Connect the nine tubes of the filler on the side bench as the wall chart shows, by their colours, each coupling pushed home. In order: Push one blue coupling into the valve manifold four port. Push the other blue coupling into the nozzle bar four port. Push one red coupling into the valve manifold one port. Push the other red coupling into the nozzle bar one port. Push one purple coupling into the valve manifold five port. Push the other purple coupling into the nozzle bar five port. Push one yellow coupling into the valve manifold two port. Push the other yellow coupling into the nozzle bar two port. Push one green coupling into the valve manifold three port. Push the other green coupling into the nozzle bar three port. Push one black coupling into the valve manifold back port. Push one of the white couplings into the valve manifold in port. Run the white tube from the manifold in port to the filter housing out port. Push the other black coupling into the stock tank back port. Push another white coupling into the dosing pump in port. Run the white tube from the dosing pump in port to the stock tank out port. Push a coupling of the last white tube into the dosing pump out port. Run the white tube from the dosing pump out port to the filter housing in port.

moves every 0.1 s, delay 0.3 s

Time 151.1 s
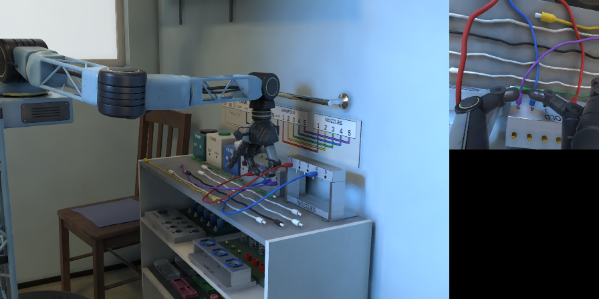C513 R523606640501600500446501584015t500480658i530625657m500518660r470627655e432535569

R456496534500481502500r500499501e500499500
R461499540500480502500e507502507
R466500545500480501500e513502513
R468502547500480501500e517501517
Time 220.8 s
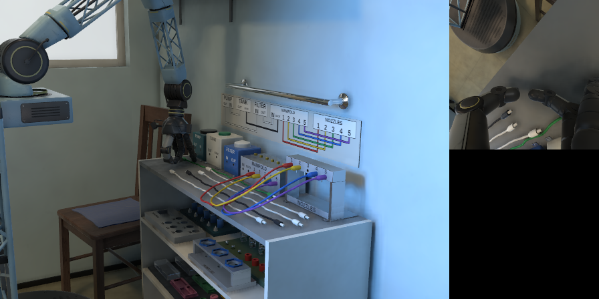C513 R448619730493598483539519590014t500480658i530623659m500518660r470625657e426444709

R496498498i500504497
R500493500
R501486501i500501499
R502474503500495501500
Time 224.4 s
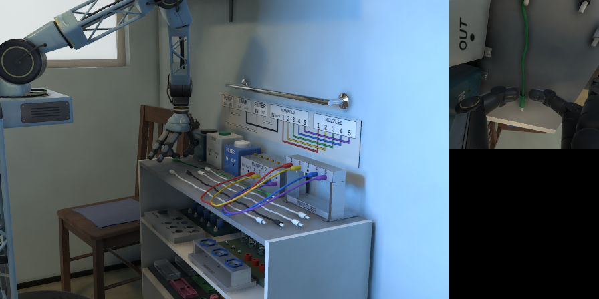C513 R455620756499600499425498434014t500480658i530625657m500518660r470625657e449462682

R500506501t500502500m500498500
R500503500t500505500m500495500
hold
R500500500t500504500m500495500
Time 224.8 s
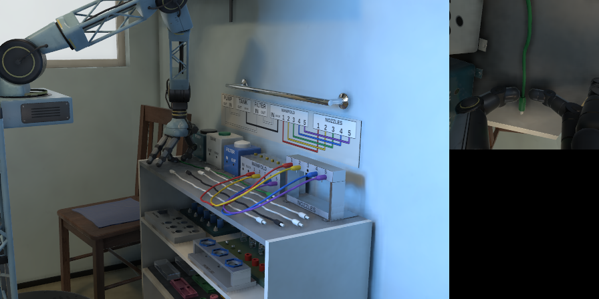C513 R454624758499600499426499433014t500480658i530625657m500518660r470625657e450465685

Rt500504500m500495500
Rm500495500
Rt500504500m500495500
Rt500504500m500494500
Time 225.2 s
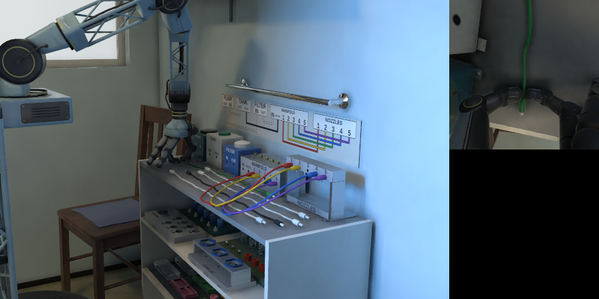C513 R454625758499600499426499433004t500485658i530625657m500512660r470625657e450466686

Rt500502499m500494499
Rt500507495i500498502m500488492r500497503
Rt500515490i500494505m500477484r500493506
Rt500520486i500493506m500470476r500493506
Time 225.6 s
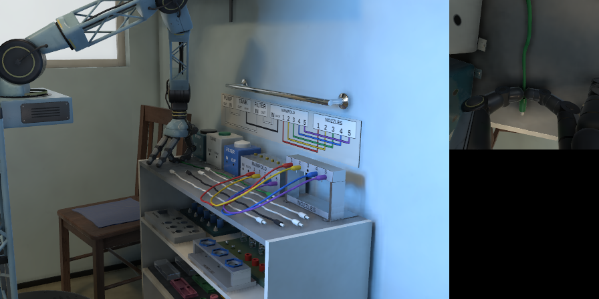C513 R454625758499600499426499433000t500487659i530625657m500510662r470625657e450466686

R500498500i500492506m500472478r500492506
R500487500t500517489i500492506m500475481r500492506
R500473499t500513492i500492506m500479486r500492506
R499458499502505498500t500510494i500492505m500484490r500492505
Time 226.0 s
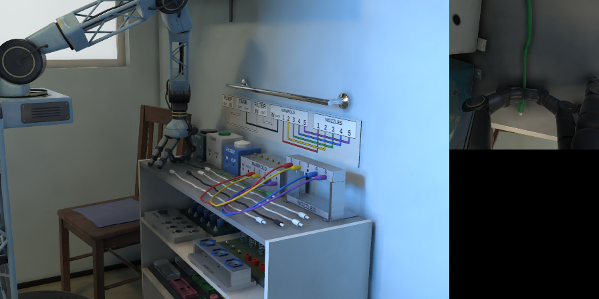C513 R454625758499600499426499433000t500489657i530619662m500506659r470619662e450466686

R499448499503511495500t500509495i500492505m500485491r500492505
R498443500505515493500i500492505r500492505e476456478
R498443500506517493500t500511493i500492505m500482488r500492505e483466466
R501445498508517492500t500513491i500493504m500479485r500493504e485472461
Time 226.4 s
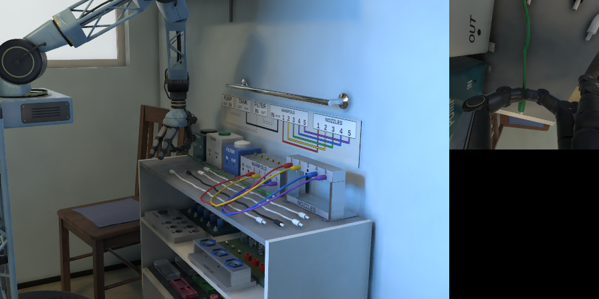C513 R454611758502600501422502437000t500489658i530608669m500507660r470608669e447457682

R502445499509516491500t500515490i500496502m500477483r500496502e485475460
R502445501510516491500t500517489m500474481e485478461
R505445502511516490500t500518487i500499500m500472478r500499500e484479464
R507446503513515489500i500499500r500499500e472471474
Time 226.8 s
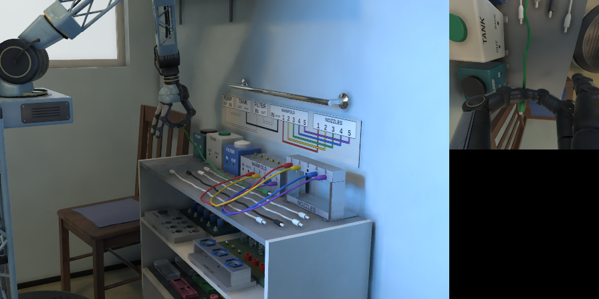C513 R454586758515598509410518460000t500489658i530600675m500507660r470600675e437440670

R507446503514515489500i500498501r500498501e458462484
R506445503515516489500i500497501r500497501e450459490
R507445503517516489500e447462492
R506447503518516490500e448466493
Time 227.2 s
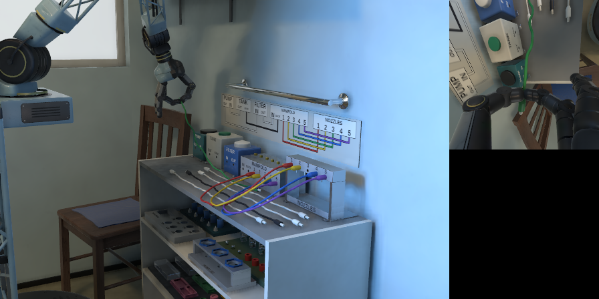C513 R457562759534592520408537486000t500489658i530598675m500507660r470598675e427429655

R505449502519516491500e450471493
R504451502521516493500e454476492
R501456501521515495500e460482491
R501468500517512497500
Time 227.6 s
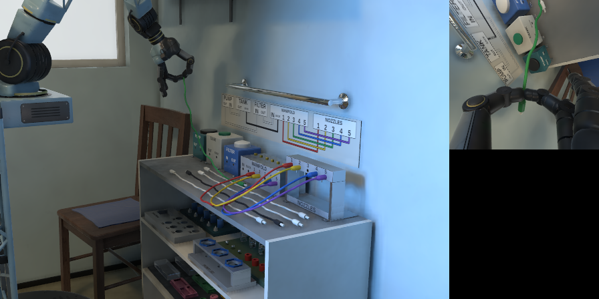C513 R460538760554578531416550520000t500489658i530595676m500507660r470595676e405412652

R501483500511507499500
R502490501507505500500
R502492500506504500500
R500492500506504499500e505502492
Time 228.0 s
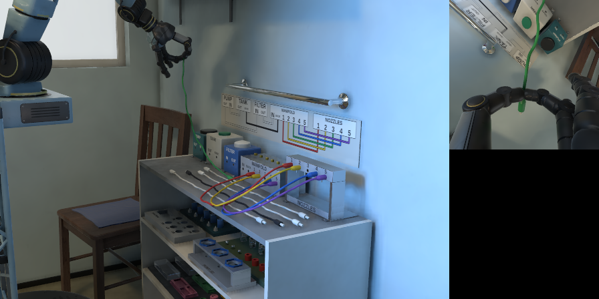C513 R461521761566565538426546549000t500489658i530595676m500507660r470595676e388404649

R501492499506504499500e515507486
R501492500506504500500t500516489i500498501m500475482r500499501e529515478
R500492500506504500500t500513491i500495502m500479486r500495502e541523472
R501492500506504499500t500510494m500483490e547528472
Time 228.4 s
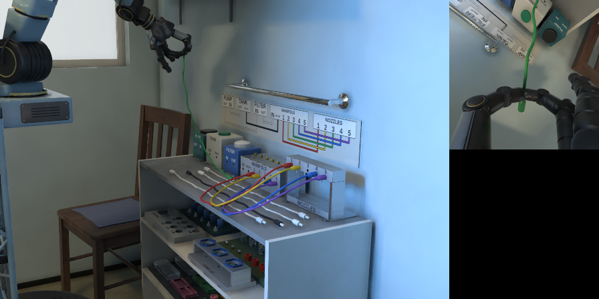C513 R461517761569561540430541558000t500489658i530595676m500507660r470595676e387404646

R501491500506504499500t500512492i500499500m500480487r500498500e548532473
R500491500506503500500t500514491i500502499m500478485r500502499e548536475
R500491500506503500500t500516489i500503499m500475482r500503499e546539478
R501491500507504500500t500518487m500473479r500503499e545541483
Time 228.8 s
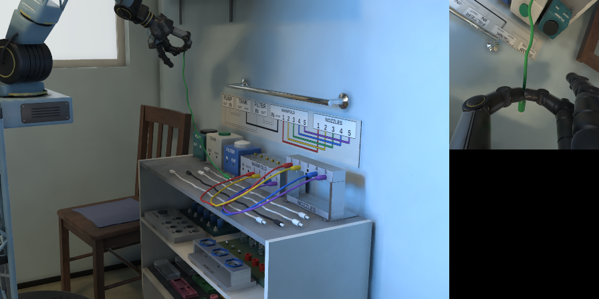C513 R461514761571557541434536566000t500489658i530591678m500507660r470590678e403413635

R500492501507504500500m500472478e543543487
R500492500506504500500i500501500e541544491
R500492500506504500500t500518487e538545495
R500488501507504500500e537547497
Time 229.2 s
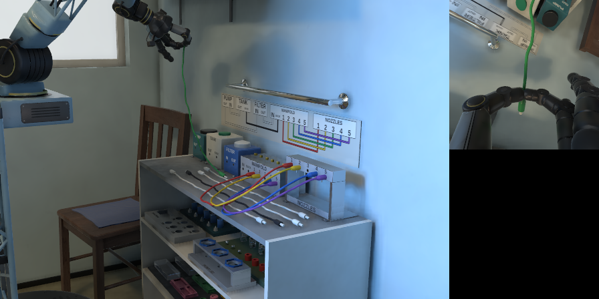C513 R461509761573554543437529572000t500489658i530594677m500507660r470593677e422429625

R500483501509504500500e536550500
R501480500510505500500e534551504
R500480500509505500500e531551509
R499476500508505500500e523539510
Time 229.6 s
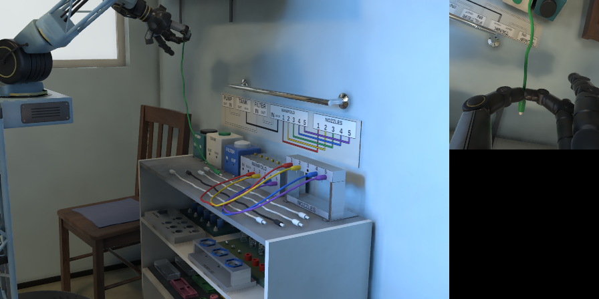C513 R461504761575550544441520578000t500489658i530595677m500507660r470594677e439449621

R498472500508504500500e513523510
R497473499506503499500e507510507
R496479499504502499500e503503506
R496484500m500472479e500498504
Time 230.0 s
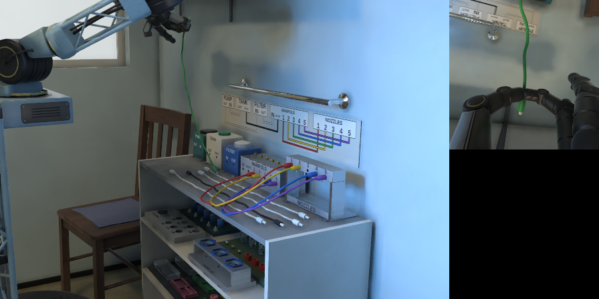C513 R462494760577545545446509584000t500489658i530595677m500507660r470594677e452470623

R496486500502501500500t500516489i500499500m500475482
R498489499t500513491i500497501m500479486r500497501
R499493499t500510494i500496501m500484490r500496502
R499495500t500509494i500498501m500486491r500498501
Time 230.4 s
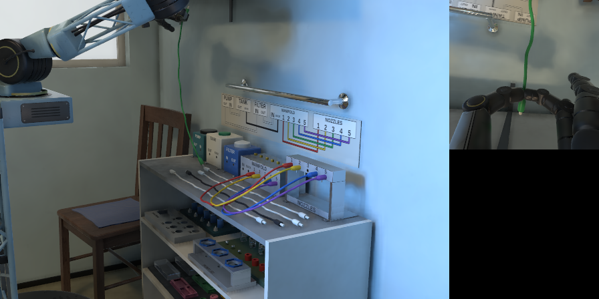C513 R460485760578542545448504585000t500489658i530595677m500507660r470594677e454472625

Ri500501500r500501500
R500498500i500502499r500502499
Ri500502499r500502499
Rr500502499
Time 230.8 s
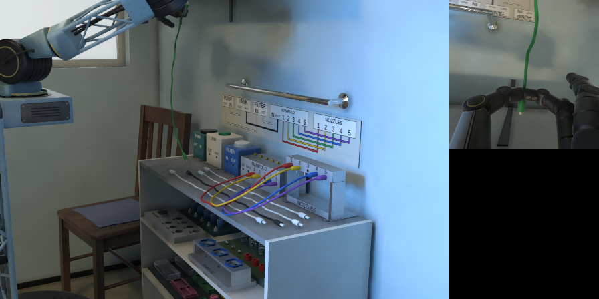C513 R459482760579542545449503586000t500489658i530591678m500507660r470591678e453471625

hold
hold
hold
hold
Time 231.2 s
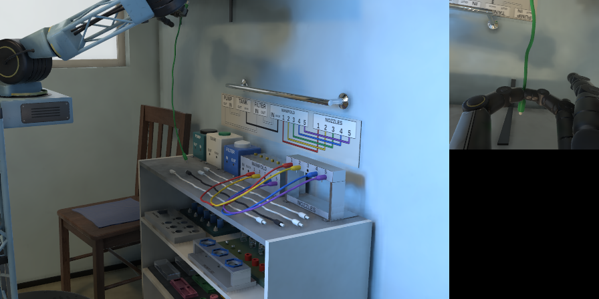C513 R460482760579542545449503586000t500489658i530593677m500507660r470593677e453471625

hold
hold
R490500498e505507508
R480499497e510515518
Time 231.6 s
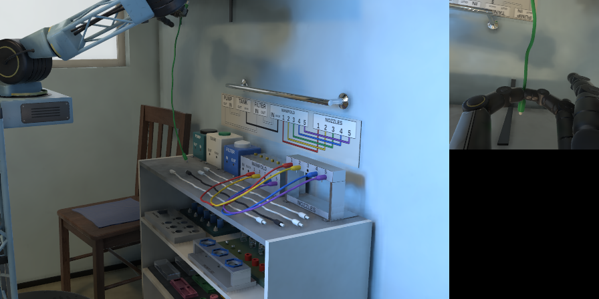C513 R460482760579542545449503586000t500489658i530593677m500507660r470594677e453471625

R470499496500501501500t500510494i500501499m500484490e516523529
R465498493t500512493m500481488e517527538
R469499489t500513491m500479485e514525533
R479500486t500515490m500476483e509519520
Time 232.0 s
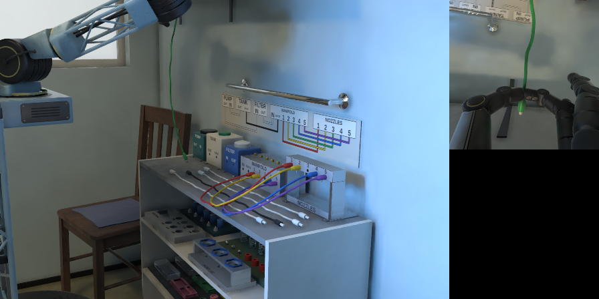C513 R454482759579542546449503586000t500489658i530593677m500507660r470594677e455474628

R502501483t500517488m500474480e500506486
R525503481t500518487m500472478e490493452
R534504477e486493440
R532506475t500518487e490509446
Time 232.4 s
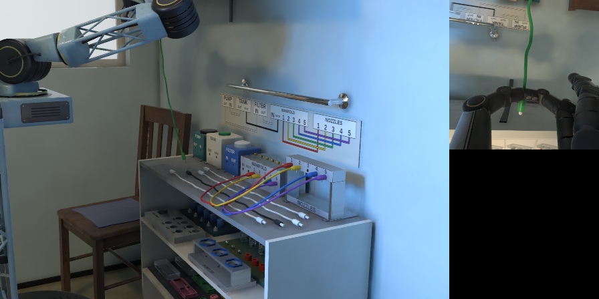C513 R442482754578542546448503586000t500489658i530594676m500507660r470594677e461485640

R529511472498500504500
R529515467496500508500t500517488i500500501m500473480
R529522463493500513500t500514491i500498501m500477485r500499500
R528528462490500517500t500516489i500499501m500475482
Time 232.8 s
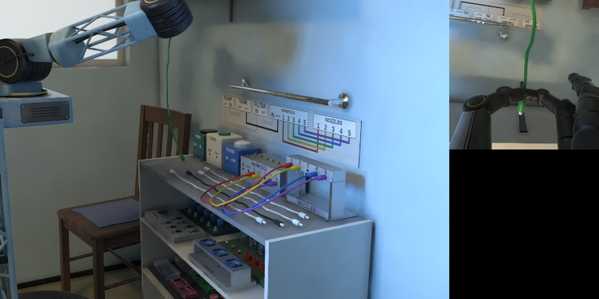C513 R456484744578543545449503586000t500489658i530594676m500507660r470594677e456485619

R526532464489501520500t500518487m500473479r500501500e484505463
R524534465489501521500i500501500m500471478e476487460
R522534464490502519500e477488464
R522536464491502517500
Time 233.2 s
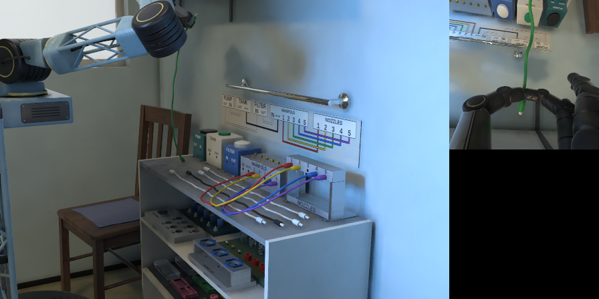C513 R468495728567564539448502586000t500489658i530594677m500507660r470593677e453497602

R521538464493504516500
R518539465495506516500
R515540465496507515500e484502477
R514541466496508513500e483498478
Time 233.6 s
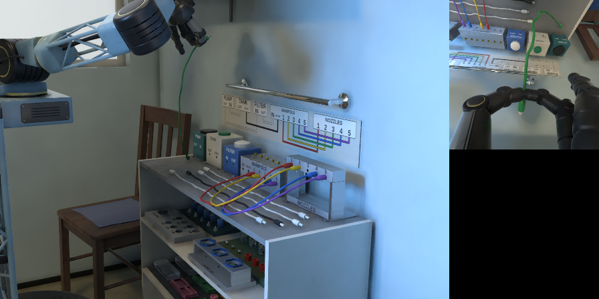C513 R477512712547584527451500587000t500489658i530595677m500507660r470595677e444496587

R513541466495508512500e489510483
R514543468495506511500e494521488
R515543469495504510500
R514543468495502509500
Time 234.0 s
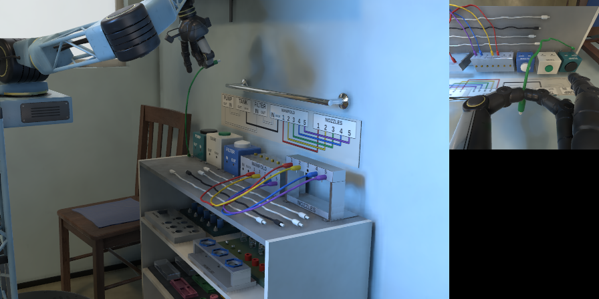C513 R482530696530594518461495592000t500489658i530595677m500507660r470595677e438500578

R515544468495501509500e494521490
R515544469495500508500e495522492
R515544470495500507500e495520493
R514545471495500506500
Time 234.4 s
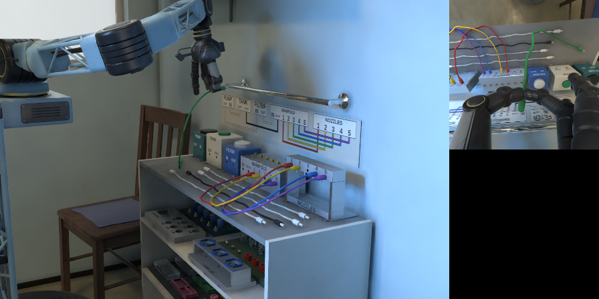C513 R488549682516598510466496594000t500489658i530594677m500507660r470595677e435509572

R514546472496500505500
R515547473497499503500e493525493
R516547475498497502500e494528495
R516548477498495502500e494524495
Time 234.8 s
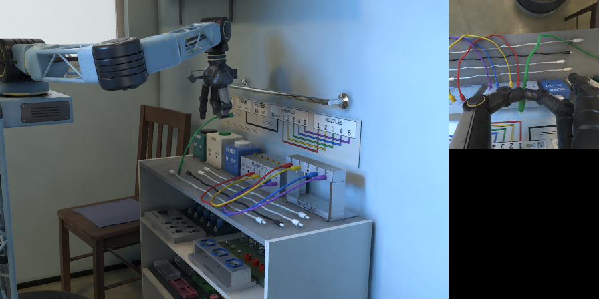C513 R494569668505600504466498594000t500489658i530594677m500507660r470595677e432518569

R518548478498493501500e496522498
R520548481498491501500e498523501
R521549486499491500500
R522548491500492499500
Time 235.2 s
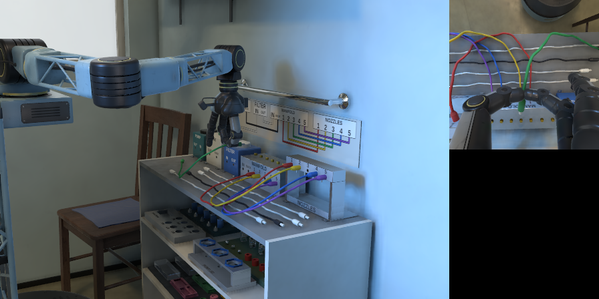C513 R501591657500600501461499592000t500489658i530594677m500507660r470595677e430529566

R520536496500494499500
R516523500500496499500e506512509
R509511501
R503503501
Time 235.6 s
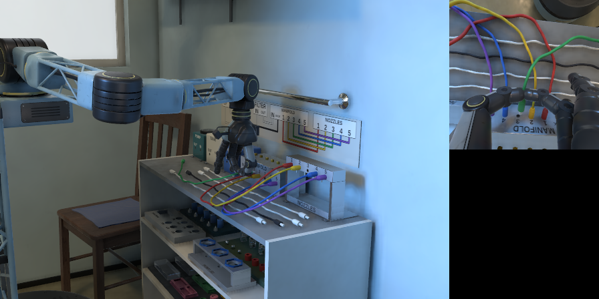C513 R510611651499600501450499587000t500489658i530594677m500507660r470595677e430538568

Rt500517488i500499500m500473480r500499500
Rt500514491i500497501m500478485r500497501
R500499501t500511493i500495502m500482489r500495502
Rt500509494i500497501m500485491r500497501
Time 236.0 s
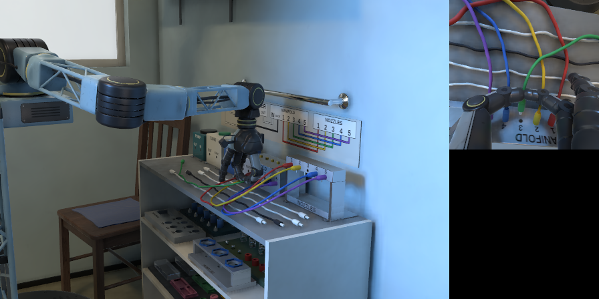C513 R513616651499600501448499585000t500489658i530594677m500507660r470595677e432542570

R500499501i500500499r500500499
R500499501i500502499r500502499
Ri500503499r500503499
Ri500503499r500503499
hold
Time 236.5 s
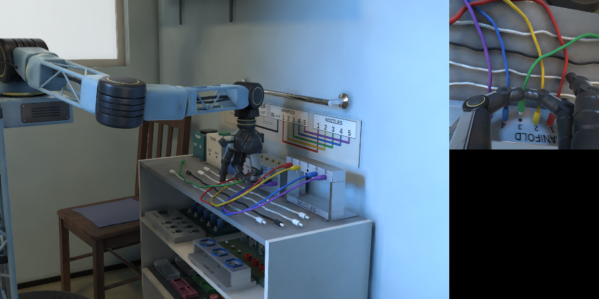C513 R514616652500600500448499585000t500489658i530591678m500507660r470591678e432541570

hold
R501500500
R503499501
R504499503
R505499504
R505499503
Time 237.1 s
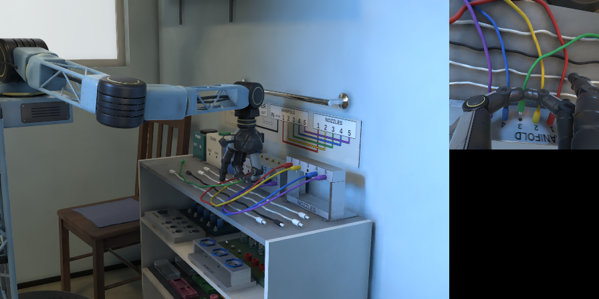C513 R514616652500600501448499585000t500489658i530594676m500507660r470594676e432541571

R505499503
R504500503
R503501502
R502501501
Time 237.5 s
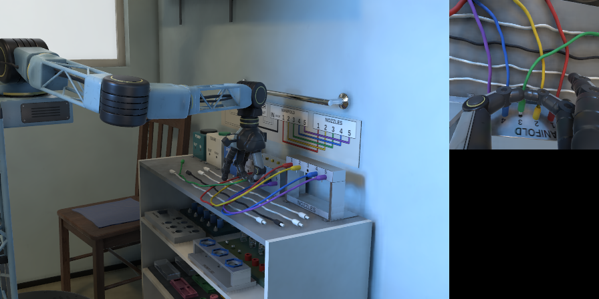C513 R516615653500600500448499585000t500489658i530594676m500507660r470594676e434541572

R501501501
R501502502
R501502502
R502502502
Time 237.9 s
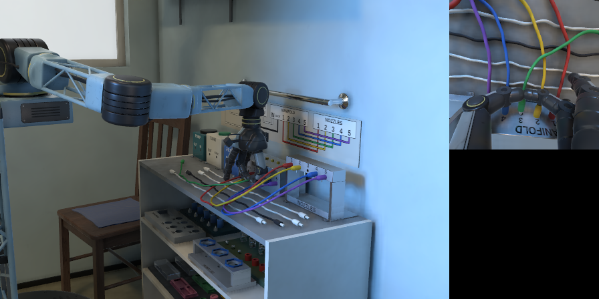C513 R517616654500600501448499585000t500489658i530594676m500507660r470594676e435541574

R503502502
R503501502
R503500501t500511493i500501500m500482488
R503499501t500513491m500479485
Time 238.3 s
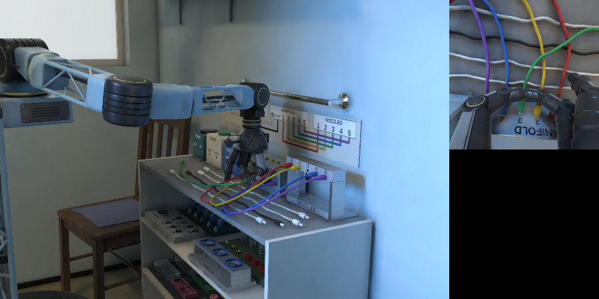C513 R518616654500600500448499585000t500489658i530594676m500507660r470594676e435541574

R504499502t500515490m500477483
R505499502t500517489m500474481
R505499503t500518487m500472478
R505499504
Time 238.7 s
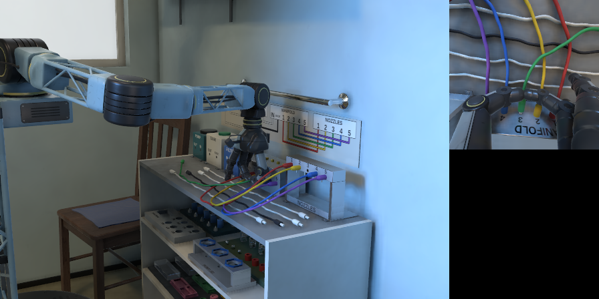C513 R519616655500600500448499585000t500489658i530595676m500507660r470594676e436541575

R506499504t500518487
R506499504
R507499505
R508499506
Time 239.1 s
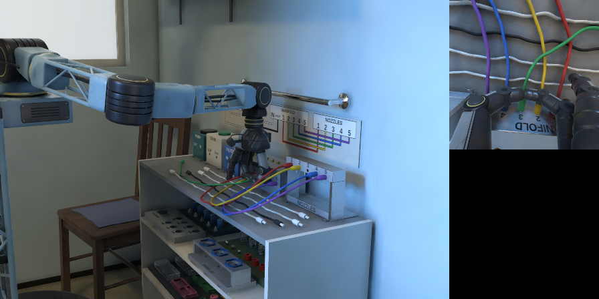C513 R520616655500600500448499585000t500489658i530595676m500507660r470594676e437541576

R509499507e506502508
R508500506t500517488m500474481r500501500
R509500506500499500500t500515490i500502499m500477484r500503499
R509500507t500513492i500504498m500480487r500505498
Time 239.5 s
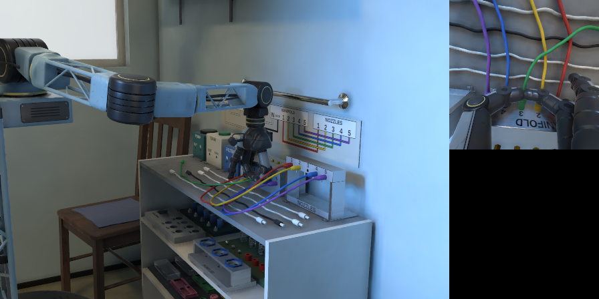C513 R521615656500600500448500585000t500489658i530595676m500507660r470594676e437540577

R501501501500500500500t500511493i500506497m500483489r500506497
Rt500510494i500508496m500484491r500507496
Rt500508495i500509495m500488493r500508495
R502501502t500505496i500509494m500492495r500509495
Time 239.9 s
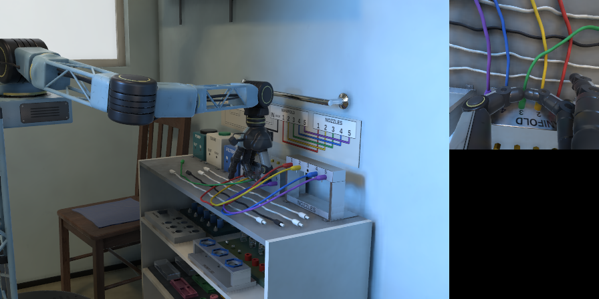C513 R521615656500600500448500585000t500488659i530597675m500508661r470598675e438541577

R502501501i500509494m500492495r500510494
Ri500508495r500508495
R501501500i500507496r500506496
R499501499i500504497r500504497
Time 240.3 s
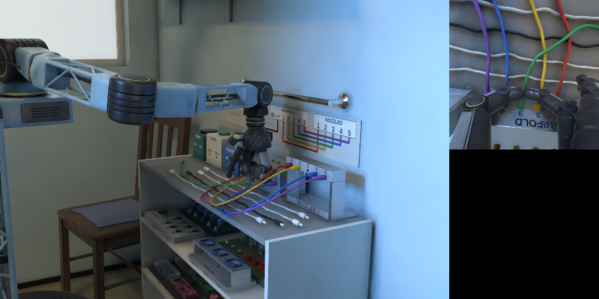C513 R521615656500600500448500585000t500487660i530608669m500509662r470608669e438541577

R498501499i500502498r500503498
R498501499t500506496i500501499m500491495
Rt500507496i500500501m500490495r500499500
Ri500498502m500489494r500497502
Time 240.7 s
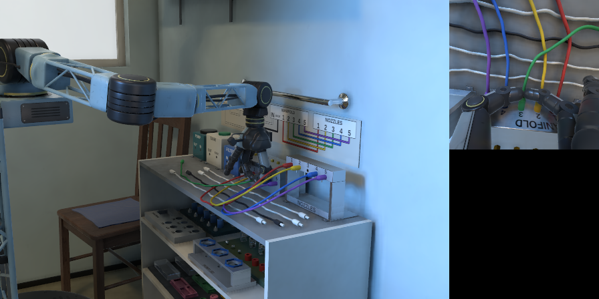C513 R520615656500600500448500585000t500487660i530615664m500509661r470615664e437540577

Rt500508495i500496502
Rt500507495i500498501m500490494
Rt500502497i500504497m500496496r500504497
Rt500496498i500510493m500505498r500509493
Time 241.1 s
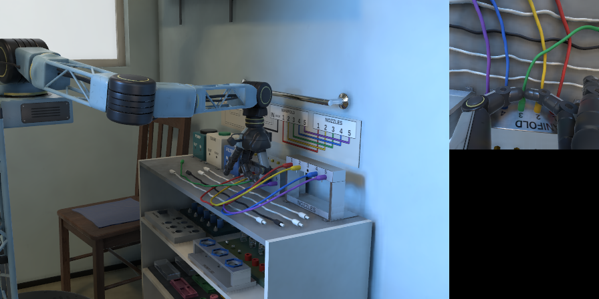C513 R520616656500600500448500585000t500487660i530615665m500509661r470614665e437540576

Rt500493499i500510492m500508499r500510492
Rt500493500m500509500
R500500501m500505500
R500500502500499500500m500502500
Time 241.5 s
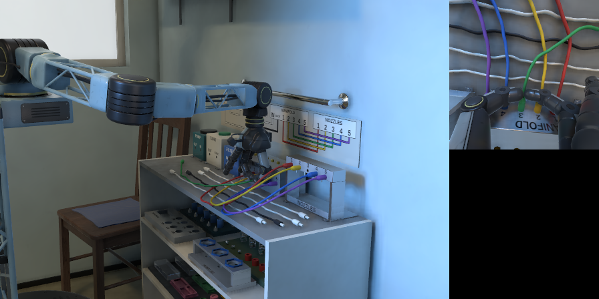C513 R520616655500600500448500585002t500486658i530620661m500511660r470620661e437541576

R500500501
R499494500t500499500m500501501
R498483499
R491472498e496487492
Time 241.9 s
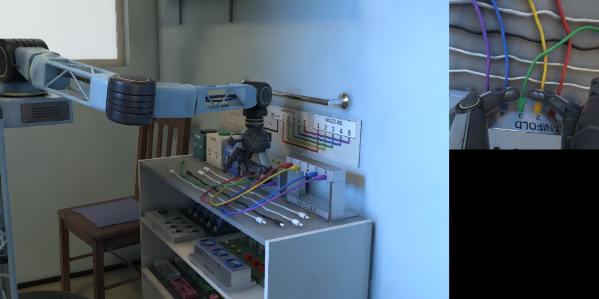C513 R520616656500600500447500585013t500480658i530625657m500517659r470624657e437541576

R479467498500498500500e490488486
R467470503500494500500
R459481516500489500500
R457491527500486501500e497498496
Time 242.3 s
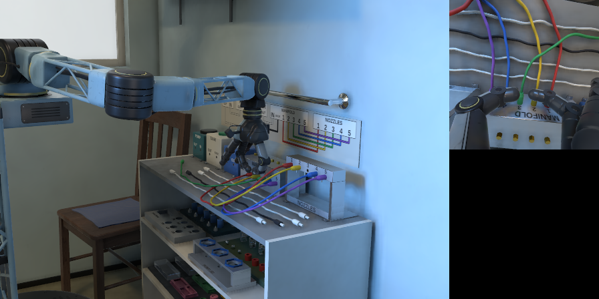C513 R517607655500600500447500585014t500480658i530625657m500518660r470624657e436537575

R458495534500484501500e503500503
R461497538500484501500e508501509
R465499541500483501500e513500515
R468501544500483502500e517500520
